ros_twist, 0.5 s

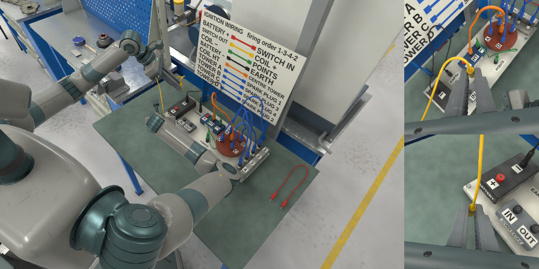R 634 144 74, 58 37 -73, 53 -85 -1, 12. L 680 71 297, 32 -52 -79, -85 -52 0, 11. Base. Camera 31 -410 1005, 53 30 -80, 49 -87 1

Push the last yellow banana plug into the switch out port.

right_twist: {linear: {x: 0.056, y: -0.107, z: 0.039}, angular: {x: 0.01, y: -0.05, z: 0.21}}
right_gripper: {position: 0.000}
left_twist: {linear: {x: 0.123, y: -0.107, z: -0.166}, angular: {x: -0.01, y: 0.00, z: 0.06}}
left_gripper: {position: 0.000}
cmd_vel: {linear: {x: 0.000, y: 0.000}, angular: {z: 0.000}}
